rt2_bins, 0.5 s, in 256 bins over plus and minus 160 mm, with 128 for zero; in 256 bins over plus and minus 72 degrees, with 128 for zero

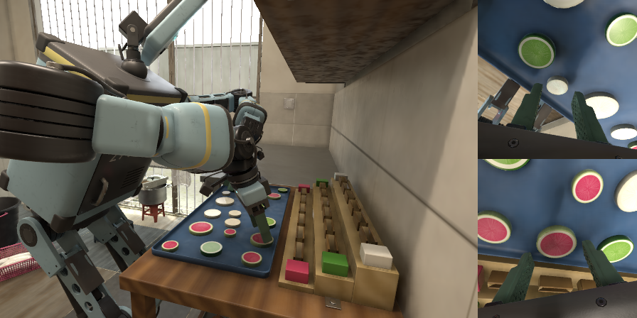R 536 -124 39, 30 17 -94, -50 87 0, 63. L 372 153 41, -29 -18 -94, 57 -82 -1, 39. Base. Camera 619 -645 310, -25 94 -21, 96 27 3

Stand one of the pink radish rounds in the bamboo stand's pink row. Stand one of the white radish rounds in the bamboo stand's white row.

0 128 127 114 129 128 128 140 128 128 113 128 128 128 193 128 128 128
